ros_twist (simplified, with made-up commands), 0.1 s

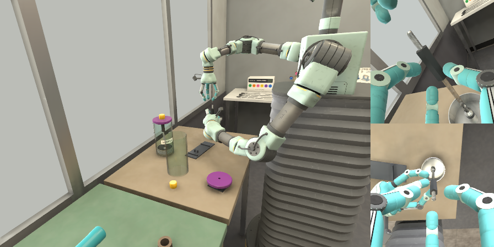R 556 -117 247, 0 0 -100, -55 -84 0, 38, tips 0 -27 147, 24 13 146, -24 14 146. L 536 -99 140, 34 -94 -1, -94 -34 -6, 34, tips 0 25 147, 22 -13 147, -22 -12 146. Base. Camera 164 1010 520, 42 -84 -34, -90 -43 -5

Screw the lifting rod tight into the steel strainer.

right_twist: {linear: {x: -0.075, y: -0.002, z: -0.071}, angular: {x: 0.00, y: 0.00, z: 0.45}}
right_gripper: {position: 0.024}
right_thumb: {thumb_x: 0.000, thumb_y: 0.045, thumb_z: -0.022}
right_index: {index_x: -0.054, index_y: -0.033, index_z: -0.020}
right_middle: {middle_x: 0.055, middle_y: -0.033, middle_z: -0.020}
left_twist: {linear: {x: -0.028, y: 0.090, z: -0.097}, angular: {x: 1.07, y: -0.46, z: -0.34}}
left_gripper: {position: 0.020}
left_thumb: {thumb_x: 0.000, thumb_y: -0.047, thumb_z: -0.020}
left_index: {index_x: -0.064, index_y: 0.033, index_z: -0.020}
left_middle: {middle_x: 0.053, middle_y: 0.031, middle_z: -0.018}
cmd_vel: {linear: {x: 0.000, y: 0.000}, angular: {z: 0.00}}
